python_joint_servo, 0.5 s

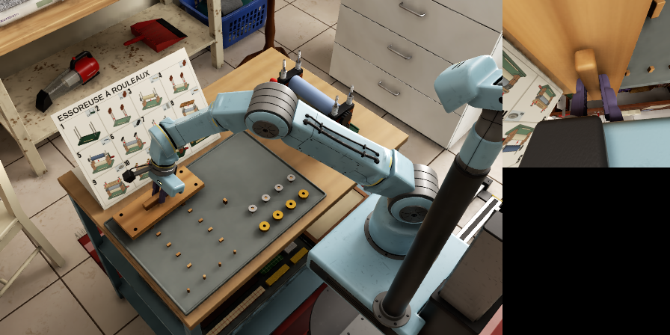R joints -37 53 -10 79 24 51 81, 582 390 57, 0 35 -94, -100 -1 0, 17. Torso joints 498. Base. Camera -168 756 1168, 45 -43 -78, -69 -72 0
arm.servo_j([-0.651, 0.927, -0.170, 1.377, 0.424, 0.885, 1.421])
arm.gripper.move(0.017)
torso.move(0.498)
base.move(0.000, 0.000, 0.000)

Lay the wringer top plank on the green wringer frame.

arm.servo_j([-0.526, 0.740, -0.139, 1.549, 0.264, 0.995, 1.129])
arm.gripper.move(0.000)
